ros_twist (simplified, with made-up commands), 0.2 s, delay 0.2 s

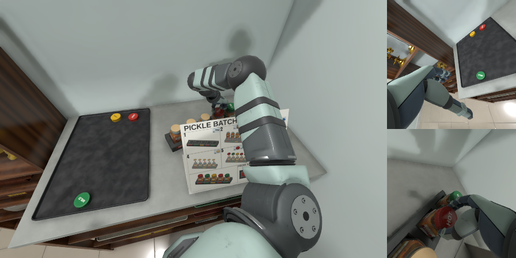R 494 -522 115, 0 0 -100, -17 -99 0, 48, tips 8 10 104, 22 68 105, 7 72 105, -8 36 46. L 379 227 321, 0 0 -100, -100 0 0, 81, tips 13 10 103, 18 -89 104, 3 -89 105, -11 -90 102. Base. Head -39 49. Camera 116 -51 640, 51 -41 -75, -63 -78 0

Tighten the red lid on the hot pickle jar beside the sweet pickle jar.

right_twist: {linear: {x: -0.002, y: -0.004, z: 0.008}, angular: {x: 0.00, y: -0.05, z: 0.45}}
right_gripper: {position: 0.032}
right_thumb: {thumb_x: 0.005, thumb_y: 0.002, thumb_z: 0.000}
right_index: {index_x: 0.000, index_y: 0.000, index_z: 0.000}
right_middle: {middle_x: 0.000, middle_y: 0.000, middle_z: 0.000}
right_ring: {ring_x: 0.000, ring_y: 0.000, ring_z: 0.000}
left_twist: {linear: {x: -0.002, y: 0.000, z: 0.001}, angular: {x: 0.00, y: 0.00, z: 0.00}}
left_gripper: {position: 0.081}
left_thumb: {thumb_x: 0.000, thumb_y: 0.000, thumb_z: 0.000}
left_index: {index_x: 0.000, index_y: 0.000, index_z: 0.000}
left_middle: {middle_x: 0.000, middle_y: 0.000, middle_z: 0.000}
left_ring: {ring_x: 0.000, ring_y: 0.000, ring_z: 0.000}
cmd_vel: {linear: {x: 0.000, y: 0.000}, angular: {z: 0.00}}
head: {pan: 0.00, tilt: 0.00}
